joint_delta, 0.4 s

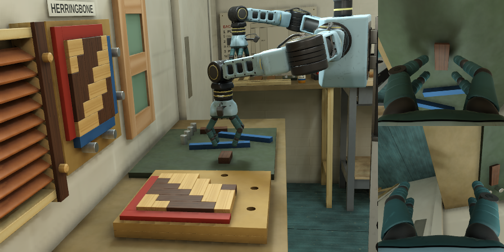R joints 106 45 -92 94 102 -98 -40, 493 -195 249, 0 0 -100, 0 100 0, 112, tips 19 -66 131, 19 66 131, -19 66 131, -19 -66 131. L joints 96 92 -107 121 -96 81 42, 364 386 82, 0 0 -100, 98 20 0, 45, tips 18 31 131, 19 -31 131, -19 -31 131, -19 30 131. Torso joints 744. Base. Camera -84 1612 462, 41 -88 -24, -91 -41 -7

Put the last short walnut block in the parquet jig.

L458483471479468431499500i500500500m500500500r500500500
